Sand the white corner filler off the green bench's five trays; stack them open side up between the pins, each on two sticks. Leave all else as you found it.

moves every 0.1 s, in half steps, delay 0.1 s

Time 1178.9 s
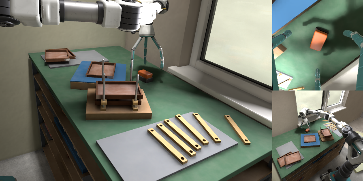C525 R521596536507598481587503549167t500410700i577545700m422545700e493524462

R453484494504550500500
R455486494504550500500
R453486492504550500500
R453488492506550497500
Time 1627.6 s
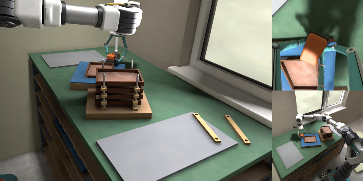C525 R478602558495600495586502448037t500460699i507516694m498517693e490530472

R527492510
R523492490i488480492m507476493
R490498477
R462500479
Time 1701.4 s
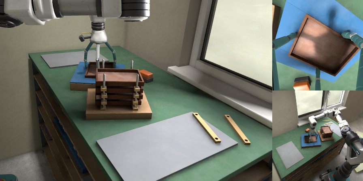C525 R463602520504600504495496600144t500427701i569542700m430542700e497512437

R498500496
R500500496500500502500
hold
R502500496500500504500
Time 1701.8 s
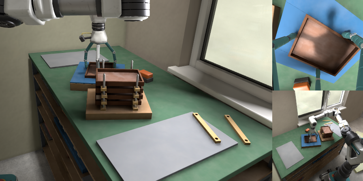C525 R463602520503600504495496600144t500428701i569542700m430542700e497512437

hold
R502500498i476493503
R502500498498500502500
hold
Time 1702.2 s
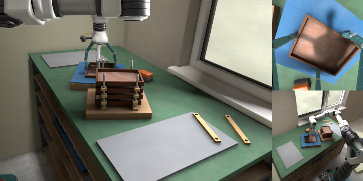C525 R464602520501600504495496600144t500428701i569542700m430542700e497511436

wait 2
Ri482494502m519495502
Rt500501500i494498501m506498501
Rt500499500i501500500m499500500
Rt500498500i501501500m499501500
R498498498t500497500i501501500m498501500
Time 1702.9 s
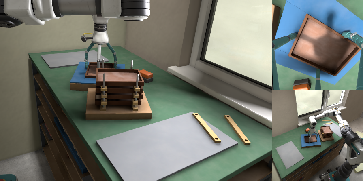C525 R464603520500600504495496600146t500428701i571543699m429543700e497511436

Rt500497500i501501500m498501500
Rt500492500i504503500m495502500
Rt500484499i508504500m492504500
Rt500483498i506502500m494502500
Rt500487498i502499500m499500500
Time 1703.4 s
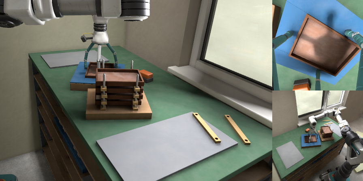C525 R464603520501600503495497600168t500413700i579547699m421547700e497512437

Rt500497499m502498500
Rt500503500m501499500
Rt500504501
hold
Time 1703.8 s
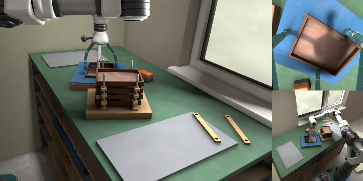C525 R464603520501600503495497600170t500408699i579546699m422546700e497512437

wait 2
R498496498e500508496
Re500514496
Re499520492
R498494498e499522490
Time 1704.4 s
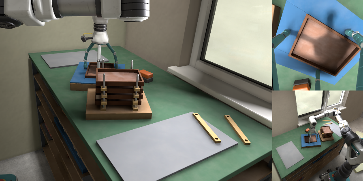C525 R464603520501600503495497600169t500409700i579546699m421546700e497513436

Re497526490
Re497532490
Re495536490
Re495538490
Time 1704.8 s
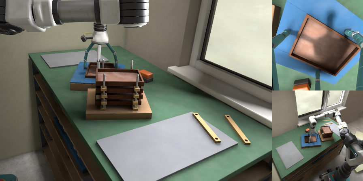C525 R464603519501600503495497600169t500409700i579546699m421546700e497517435

Re493538491
Re493538491
Re493536493
Re493534493
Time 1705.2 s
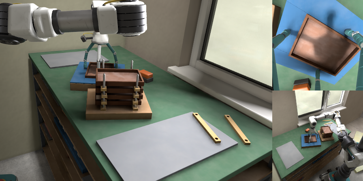C525 R464603519501600504495496600169t500409700i579546699m421546700e496523434

R498498496e493530495
Re496526496
Re496520498
R498498498
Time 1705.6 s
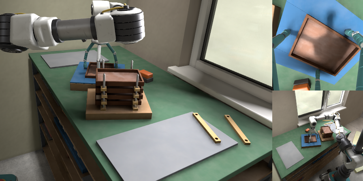C525 R464603519501600504495496600169t500409700i579546699m421546700e495528433

hold
hold
hold
R498480498t500504500i496497500m504498500
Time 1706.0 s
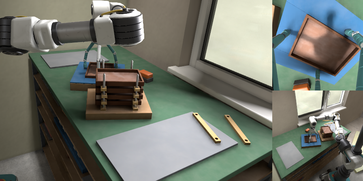C525 R464602519501600504495496600169t500409700i579546699m421546700e494530433

R504462500t500510500i491495500m508495500
R525446506500510500500t500511500i489494500m510494500
R554444515500522500500t500511500i489494500m510494500
R583458525500534500500t500511500i490494500m510494500e501506506
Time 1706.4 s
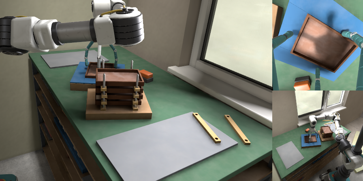C525 R465598520501600504496496600149t500419700i570540699m430541700e494529433

R605476531498542500500t500511500i489494500m510494500
R617492534498546500500t500511500i489494500m510494500
R621496533498548500500t500511500i489494500m510494500
R623498533498550500500t500511500i489494500m510494500
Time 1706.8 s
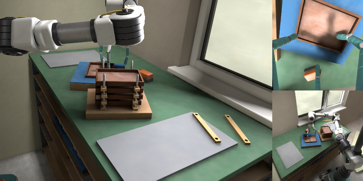C525 R480593525501600502517498598119t500433700i556533699m442533700e494530435

R623500533498550500500t500511500i496497500m509495500
R622504535498550500500t500504500i496497500m504498500
R622506535500548498500
R615510534500546498500t500504500i491495500m507496500
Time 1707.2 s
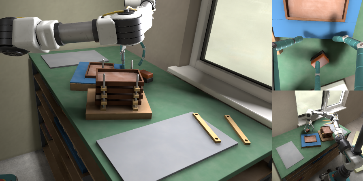C525 R501593530500600501544500590095t500446700i547527699m453527700e495531441

R607512529500542498500t500502500i499500500m501499500e504540564
R584512523500536498500t500504500i496498500m505497500e501536554
R560510517500526498500t500499500i504502500m498501500
R533504507500516498500m498501500
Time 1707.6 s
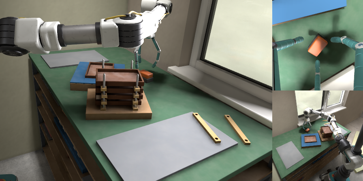C525 R519596536499600500565500576088t500448700i542525699m457525700e495536450

R514500503
hold
hold
hold
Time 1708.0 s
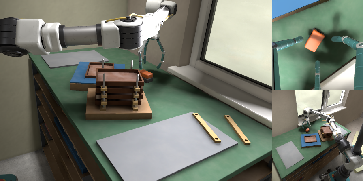C525 R524597537500600500570500571091t500447700i545526699m455526700e495538453

R498510498
R498526496500502500500
R498548496
R498564496
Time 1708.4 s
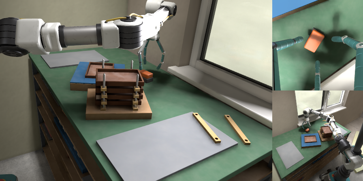C525 R524598537500600500570500571092t500447700i545526699m455526700e495538452

R498566496
R498560496
R498548498
R498536498
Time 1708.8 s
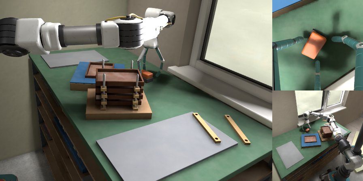C525 R524609537500600500571500571092t500447700i545526699m455526700e495537451

R498520498
hold
hold
hold
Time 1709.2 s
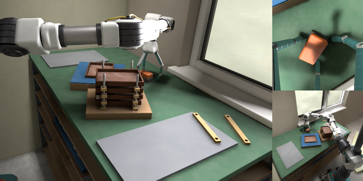C525 R524614537500600500571500571092t500447700i545526699m455526700e495537451

Rt500502500i497499500m502499500
Rt500508500i493496500m507496500
Rt500512500i490494500m510494500
Rt500512500i490494500m510494500
Rt500512500i490494500m510494500
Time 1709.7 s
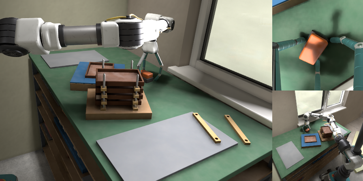C525 R524614537500600500571500571077t500455700i539522699m461522700e495537451

Rt500498500i490494500m511494500
Ri502500500m511493500
Rm511492500
Rt500509498i493495498m504496498
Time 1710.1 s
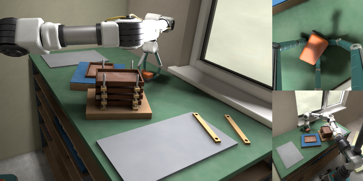C525 R524614537500600500571500571061t500457700i530518700m473517700e495537451

Rt500523495i474485493m515489494
Rt500534492i463478488m527482488
Rt500536490i471477488m531476485
Rt500537490i486477493m521475489
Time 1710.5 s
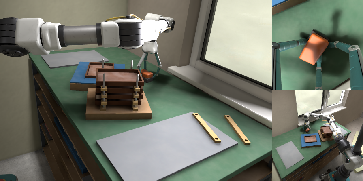C525 R524614537500600500571500571044t500459699i514517696m484516697e495537451

Rt500533492i496476495m509474493
Ri483479491m516479491
hold
hold
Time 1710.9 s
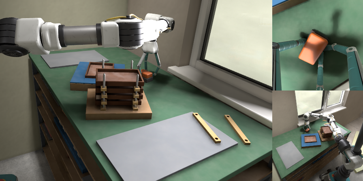C525 R524614537500600500571500571037t500459699i508515695m494515695e495537451

R498476498
R496454498
R494420499500506500500i487479492m514478491
R492402499500514500500
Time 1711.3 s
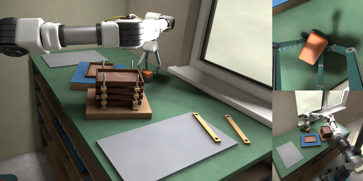C525 R524612537500600500571500571036t500459699i506515694m495515694e495537451

R488414499500528500500
R484442497498538500500
R482468498496546500500
R480478500496550500500i488478492m513478491
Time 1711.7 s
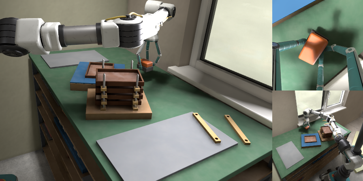C525 R523598537500600500579500561036t500459699i506515694m495515694e495537452

R480480500498550502500e502518520
R480482500498550502500
R478482500498550502500
R478484500496550500500i488477492m512477491
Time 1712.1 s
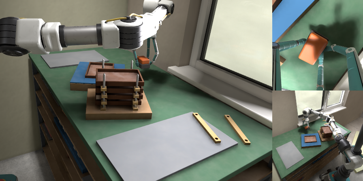C525 R520595537498600498593502537036t500459699i506515694m495515694e495538453

R478486500496550500500
R478486500498550502500
R478488498498550502500
R478490500498550502500
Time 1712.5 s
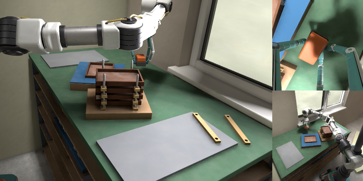C525 R516594538497600497600503509036t500459699i506515694m495515694e495539454

R476492500498550502500
R476494500500550504500i489476492m512476491
R476496500500550504500
R476496498500550504500
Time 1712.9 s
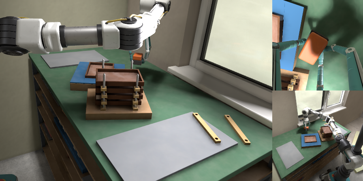C525 R513593538495600497598504480036t500458699i506515694m495515694e495539454

R476496498500550504500
R476496498500550502500
R476496498500550502500
R476496498500552504500i490476491m511475491
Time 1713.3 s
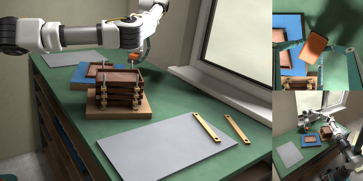C525 R509593539492600499588506453036t500458699i506515694m495515694e495538453

R474496500498550504500
R476496500498550504500
R474496500500550504500
R476500498500550504500i491476492m510476491
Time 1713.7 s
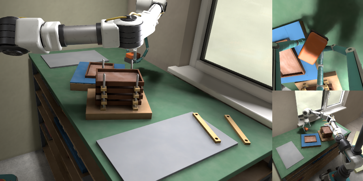C525 R505593539490600501571507430036t500458699i506514694m495514694e495537451

R480522496500540502500
R484544497500530502500
R490554499
R496546498
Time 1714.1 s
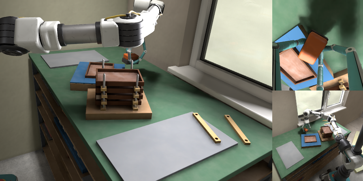C525 R502596539490599503552508415036t500458699i506514694m495514694e495535448

R498528498
R498514498m509475492
hold
Rt500535491i492476493
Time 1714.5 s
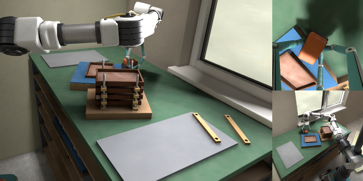C525 R501603539489599503549508413036t500458699i506514694m495514694e495535448

hold
hold
R476494518502488498500e500522524
R453494536504478496500
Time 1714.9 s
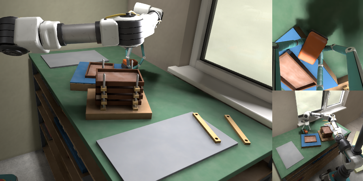C525 R501603539489599504549508413035t500457699i506513694m495514694e495535447

R435494542504478498500
R436496526
R455496486i493476493m508476492
R476498458
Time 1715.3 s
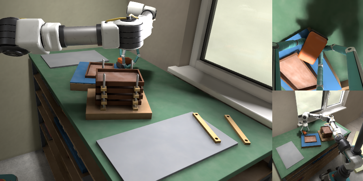C525 R493603545490599504557509419035t500457699i506513694m495513694e495538452

R508496473
R523494508t500536492i485481491m514481491
R509494529500498500500
R484498524
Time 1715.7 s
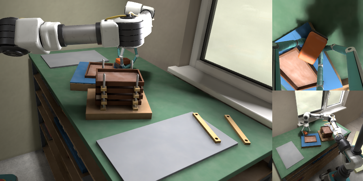C525 R493603542490599504558509419035t500457699i506514694m495514694e495536449

R472498484
R480496458
R508496473
R523496508
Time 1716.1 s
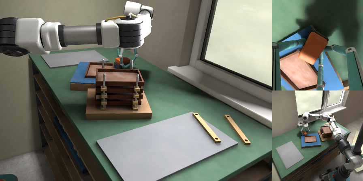C525 R491603543491599504558509419036t500458699i506515694m496515694e495536449

R509496529
R484496524
R473496486
R482496457e501484464
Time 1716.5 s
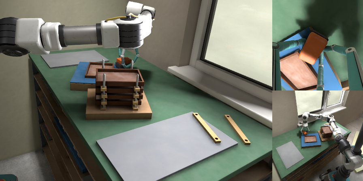C525 R492603545490599504558509419036t500458699i506515694m496515694e495538452

R510496473
R523496508
R509496531
R484498526
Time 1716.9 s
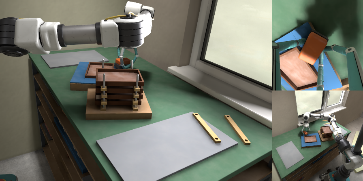C525 R493603542491599505558509419036t500458699i505515694m496515694e495536449

R473496486
R480496458
R510496473
R525496508
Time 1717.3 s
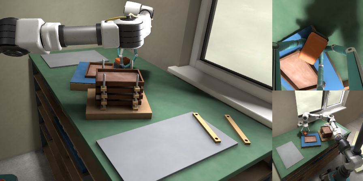C525 R491603543491599504558509419036t500458699i506515694m496515694e495536450

R509496529
R484496524
R471496485
R480496458
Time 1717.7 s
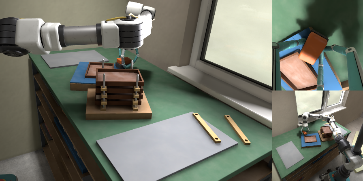C525 R493603545490599504558509419036t500458699i505515694m496515694e495538452

R510496475
R525496510
R509494531
R484498524
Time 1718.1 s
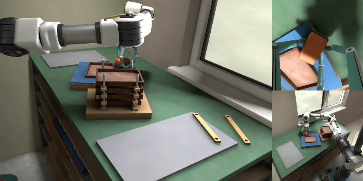C525 R493603542491599505558509419036t500458699i505515694m496515694e495535449

R472496484
R480496456
R510496473
R525496510
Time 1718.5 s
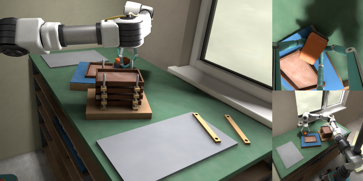C525 R491603543491599504558509419036t500458699i505515694m496515694e495535449

R509496531
R484498524
R472496484e501502492
R480496458
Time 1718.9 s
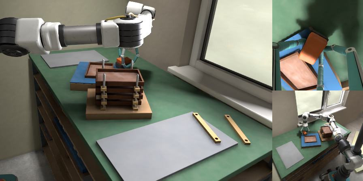C525 R493603545490599504558509419036t500458699i505515694m496515694e495537452

R510496475
R525496510
R509496531
R484496524
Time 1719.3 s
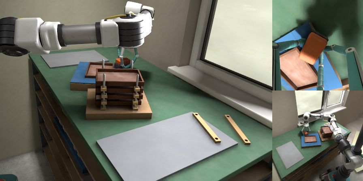C525 R493603542491599505558509419036t500458699i505515694m496515694e495536449

R471496485
R480496458
R510496473
R525496508
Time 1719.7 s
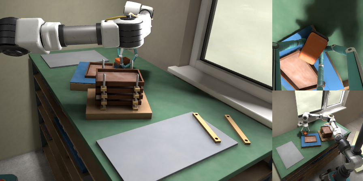C525 R491603543491599504558509419036t500458699i505515694m496515694e495536449

R509494531
R484496524
R473498486
R480496458
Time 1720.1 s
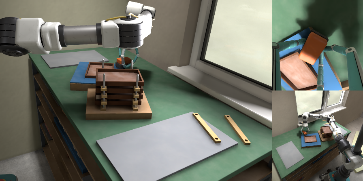C525 R493603545490599504558509419036t500458699i505515694m496515694e495537452

R510496473
R525496510
R509496529
R484498524
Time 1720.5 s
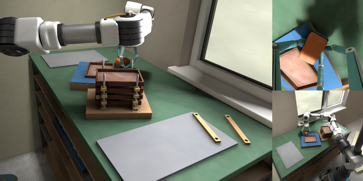C525 R493603542491599505558509419036t500458699i505515694m496515694e495535449

R473496486
R484496453500502500500
R532496453498512502500
R568494470496522504500e501500490
